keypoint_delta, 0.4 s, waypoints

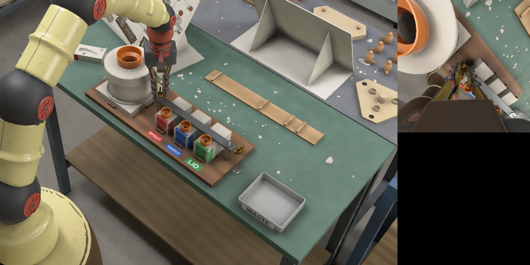R -47 1217 1244, 0 100 0, 99 0 13, 14. Camera 1316, 5 75 66, 100 -6 0

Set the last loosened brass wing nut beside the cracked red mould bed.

R499499501521500480480500520
